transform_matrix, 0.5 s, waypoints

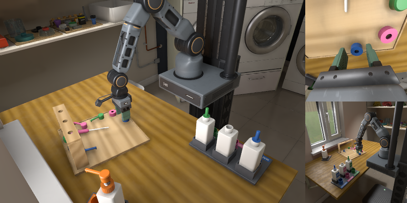R 459 -42 47, 0 0 -100, -10 -99 0, 51. Base. Camera 849 693 647, -51 -66 -55, -77 64 -5
matrix: 0.995 -0.104 0.001 0.459 -0.104 -0.995 0.000 -0.042 0.001 0.000 -1.000 0.047; gripper: 0.051
base: 0.000 0.000 0.000

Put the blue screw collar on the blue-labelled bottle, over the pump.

matrix: 0.995 -0.104 0.000 0.460 -0.104 -0.995 0.000 -0.042 0.000 0.000 -1.000 0.025; gripper: 0.044
